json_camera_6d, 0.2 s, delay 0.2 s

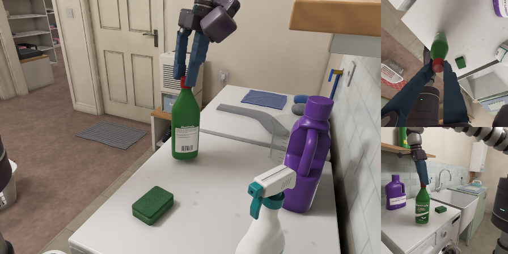R -4 -127 713, -22 92 32, 65 38 -65, 34. Camera 500, 3 -88 -47
{"arm": {"position": [-0.004, -0.127, 0.713], "rotation": [0.724, -0.065, 0.686, 0.653, 0.384, -0.653], "gripper": 0.034}}

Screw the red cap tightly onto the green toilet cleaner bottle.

{"arm": {"position": [-0.003, -0.117, 0.725], "rotation": [0.722, -0.070, 0.688, 0.657, 0.380, -0.651], "gripper": 0.000}}
